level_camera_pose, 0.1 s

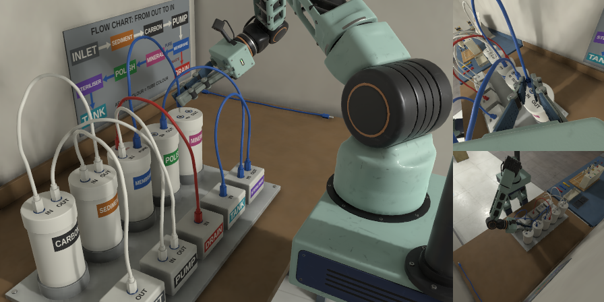R -99 395 999, -75 48 -45, -51 0 86, 14. Base. Camera 626, 0 48 88, 100 -1 0
R475599500425548455449500586014 B500500500

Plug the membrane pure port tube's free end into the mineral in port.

R475600500425548455449500586000
